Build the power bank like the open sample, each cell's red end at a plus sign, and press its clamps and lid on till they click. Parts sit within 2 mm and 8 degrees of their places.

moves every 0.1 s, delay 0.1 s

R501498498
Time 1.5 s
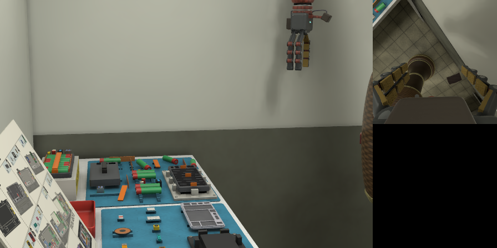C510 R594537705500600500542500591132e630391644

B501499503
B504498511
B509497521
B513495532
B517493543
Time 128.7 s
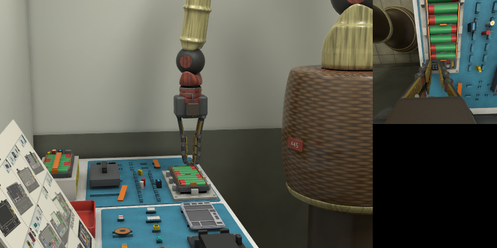C510 R505596642500600500402500482017e529425635

hold
hold
hold
hold
hold
hold
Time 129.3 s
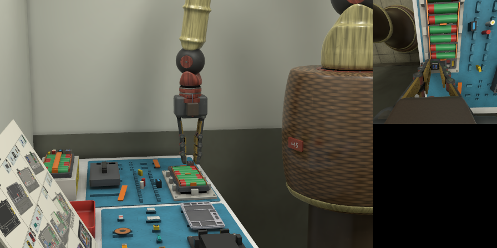C510 R505596642500600500402500482023e529425634

R501493499
R500488499500500501489
R492486500500498501500
R481488500500494500500
R461493501500489499500
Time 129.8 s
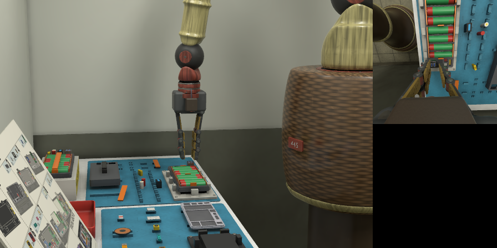C510 R503592642499600500402499480020e531422634

R444499502500485500500
R436505502499482500500
R439509501499482500500
R454511501500486501500
R472510501500491502500
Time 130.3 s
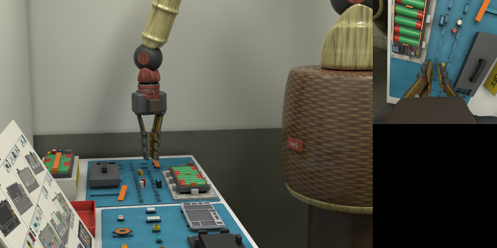C510 R473594642501600500412501453012e522431632

R489508500
R498505500
R502503499
R502502499
hold
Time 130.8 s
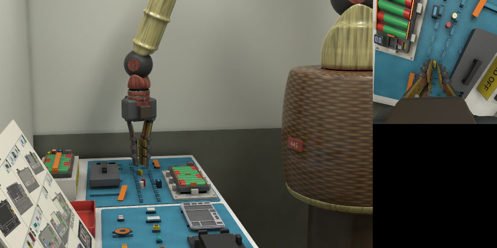C510 R469599642500600499414500449012e518437631

R501499500
hold
hold
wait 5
R502501499
R502505499
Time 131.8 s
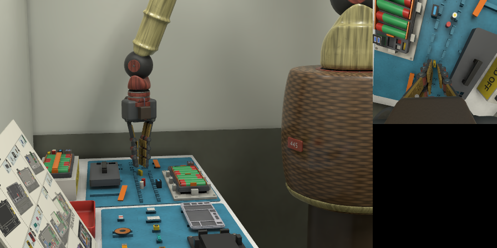C510 R468599642500600500414500449012e518437632

R501507499
R500505500501500500500
R501503500
R502502499
hold
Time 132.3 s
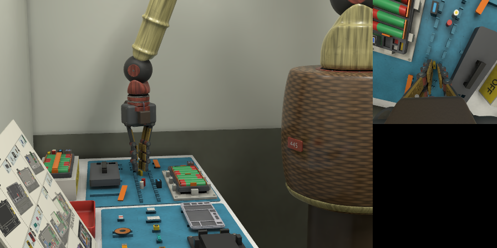C510 R468602642500600500414500449012e516440631

hold
R502498500500500500488
hold
hold
hold
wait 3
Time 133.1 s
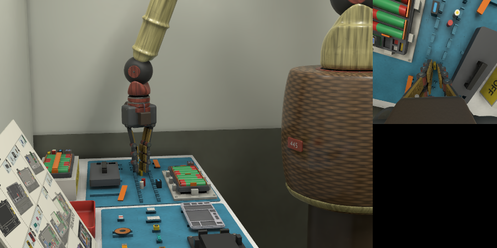C510 R469603642500600500414500449011e516441631

hold
hold
hold
hold
hold
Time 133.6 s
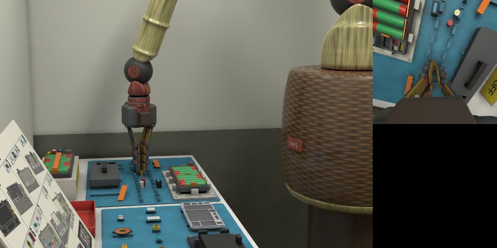C510 R469603642500600500414500449006e516441631

hold
hold
R501489500
R503481499
R511479498500504500500
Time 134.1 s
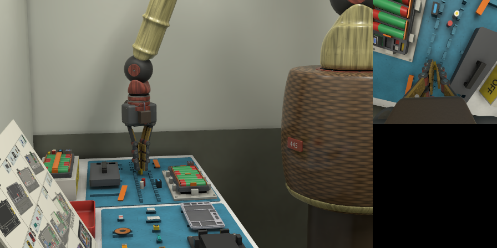C510 R468601642500600500414500449006e517440631

R523482497500510500500
R541484495500517500500
R553485493500522500500
R548491493499520500500
R532498495499514499500
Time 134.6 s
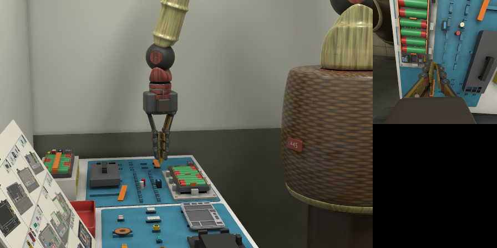C510 R486593640499600500404499473006e525427631

R515503498500507499500
R505506499
R501504500
R501502500
R502499500500500500500
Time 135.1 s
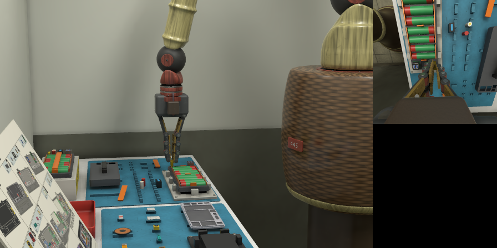C510 R492595640500600500402500482006e526427631

hold
hold
hold
R501502499
R501505499
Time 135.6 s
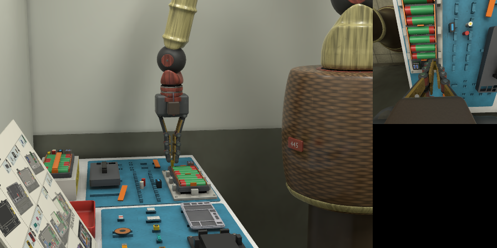C510 R492595640500600500402500482006e526427631

R501505499
R501502500
hold
hold
hold
R501499499500500500510
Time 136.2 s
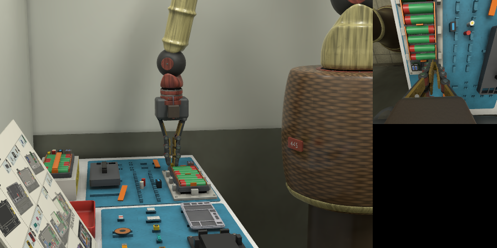C510 R492597640500600500402500482006e525429632

R501499499500500500506
hold
hold
hold
hold
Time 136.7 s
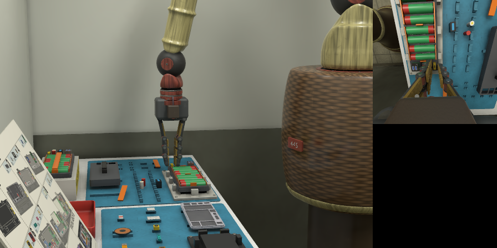C510 R492597639500600500402500482014e525429631

hold
hold
R501492500
R500487499500501500506
R496485492500506501500
R491488482500512500500
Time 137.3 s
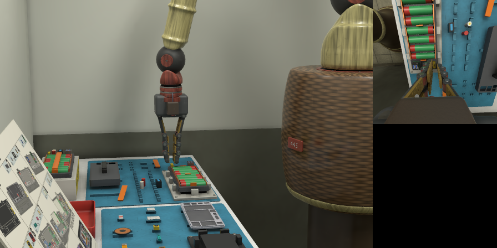C510 R492594639500600500401500483012e526427631

R480491467500523500500
R471495454500533500500
R466500447500538500500
R467504449500537500500
R476508461499529500500
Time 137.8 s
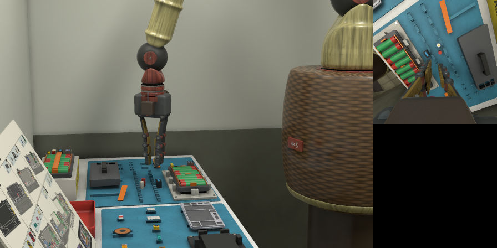C510 R478592618500600501406500534018e523427617

R485509475499519501500
R495508489499509501500
R500505497
R501503501
R501502500
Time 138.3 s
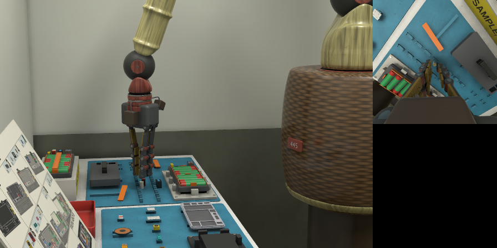C510 R473597609500600500416500555018e519433610

hold
hold
hold
hold
R502502501
R502506500
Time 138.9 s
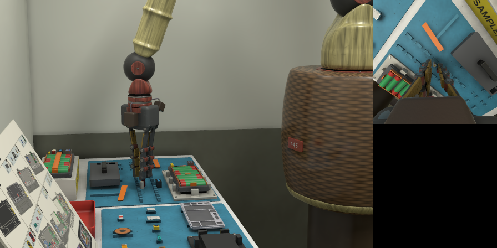C510 R473598609500600500416500555018e518434610

R502508500500501500500
R500506499
R500503500
R501501500
hold
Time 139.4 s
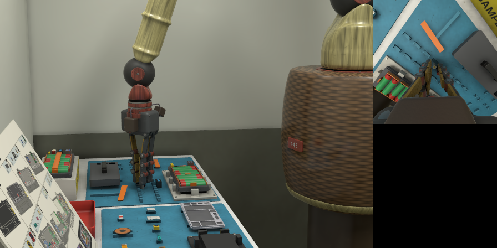C510 R473602609500600500417500555018e517437610

hold
R501498499500500501489
hold
hold
hold
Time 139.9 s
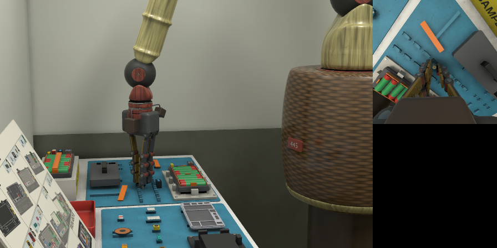C510 R473602609500600500417500555018e517437610

hold
hold
hold
hold
R502494500
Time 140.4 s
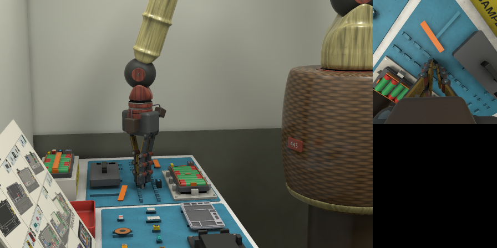C510 R473602609500600500417500555008e517437610

R502488500
R501482500
R501479500500499500500
R505481505500495500500
R510485512500488500500
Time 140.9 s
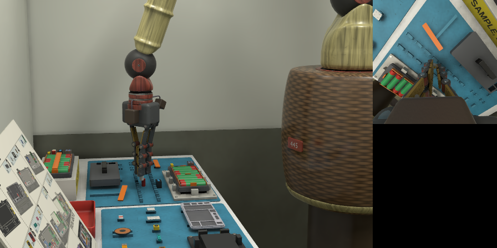C510 R473595609499600500416500554008e519432610

R519488524500478500500
R526488534500468500500
R531490541500462500500
R532493543500460500500
R531497542501460500500
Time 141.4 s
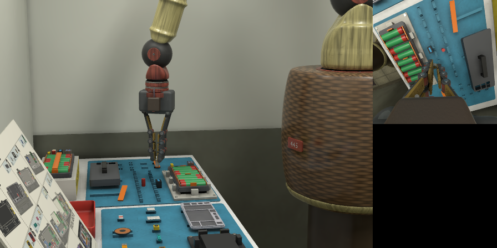C510 R484590626499600499400499507008e525425620

R529500538501463500500
R523504528501472499500
R514506518501482500500
R507507507501491500500
R503507501
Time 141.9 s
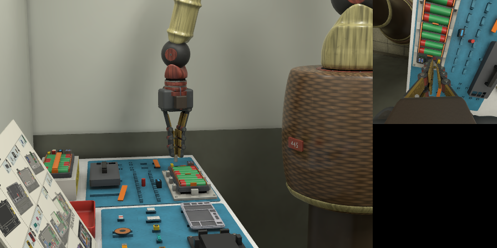C510 R495592641499600499409499458008e529424632

R501505499
R501502500
R501500500
hold
hold
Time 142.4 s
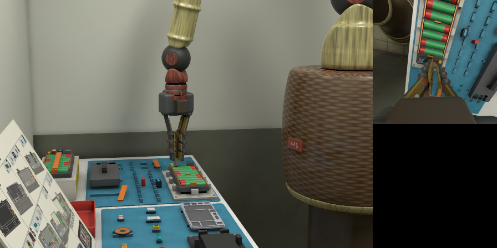C510 R495594642500600500410500457008e528426633

hold
R501501499
R501504500499500499500
R502504500
R501502500500500500500
hold
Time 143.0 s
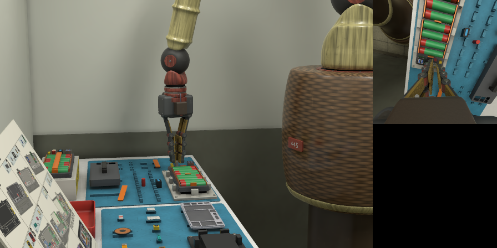C510 R495596642501600499410500457008e527428634

hold
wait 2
R502498500500500500505
hold
hold
R501498499
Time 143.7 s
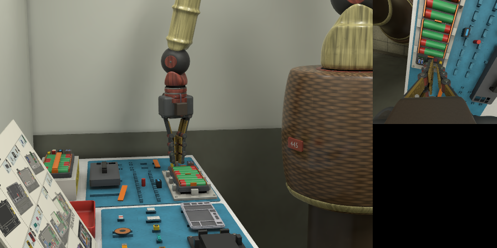C510 R495596642501600499410500457008e527428633

hold
hold
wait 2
R501492500
R501487499500501500516
R500487496500507500500
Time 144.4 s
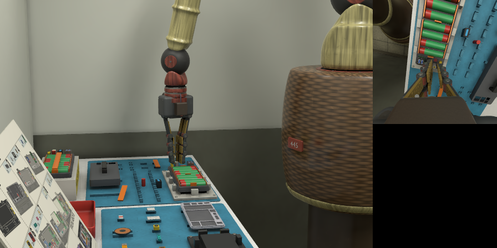C510 R495595641501600499410500457013e528427633

R498491490500515500500
R494493482500529500500
R491495475500542500500
R490497471500550500500
R489499470500554500500
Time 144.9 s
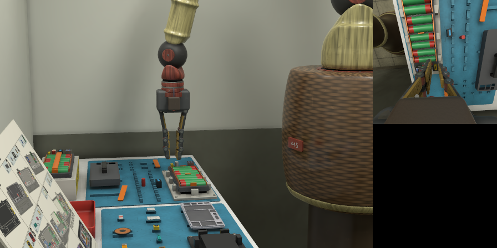C510 R492591635500600499400500495021e528424628

R489500469500555500500
R489502469500555500500
R490504470500553500500
R491506473500548500500
R494507480500536500500
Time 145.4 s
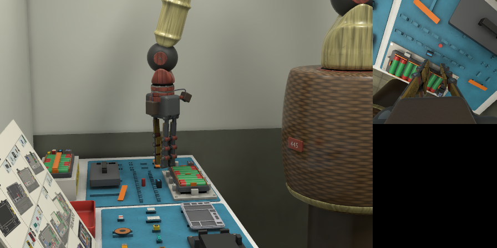C510 R486593619500600500440500580029e524426616

R496506487500524501500
R499505494499512501500
R501504498
R501503500
R501502500
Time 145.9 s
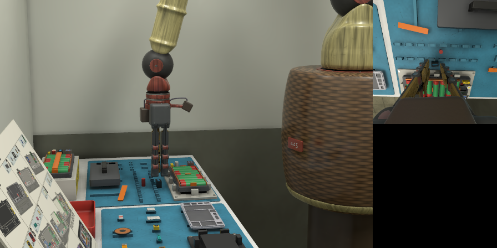C510 R484597612500600500475500597029e522429612

hold
hold
hold
R502502500
R502506500501500500500
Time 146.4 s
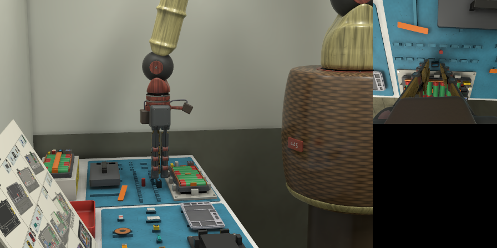C510 R484598612500600500474500597029e522430612

R502508500
R501506499
R501503499500500500500
R501501500
hold
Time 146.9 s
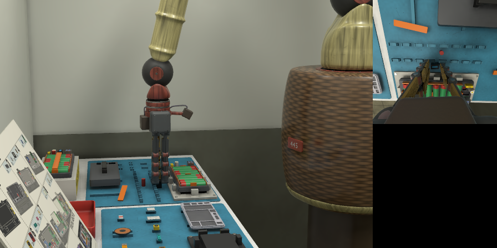C510 R484601612500600500474500597029e520433612

hold
R501498499
R501498499500500500487
hold
hold
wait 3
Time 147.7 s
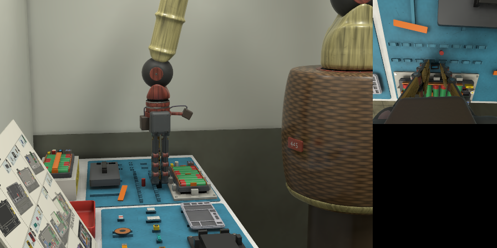C510 R484602613500600500474500597026e520434612

hold
hold
R501499500500500500494
hold
hold
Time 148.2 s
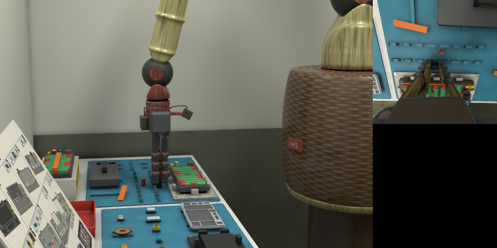C510 R484602613500600500474500597021e520434612

hold
R501490499
R502481501
R505474507
R511472515500501500500
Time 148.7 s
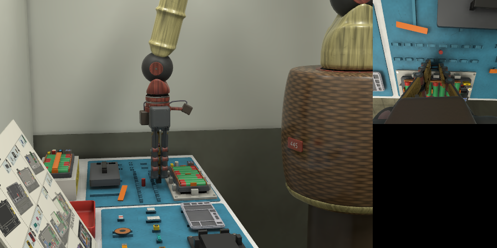C510 R484597613500600500474500597021e521431612

R519473529500503500500
R526477542500504500500
R530485548500504500500
R529493547500503499500
R522504535501503499500
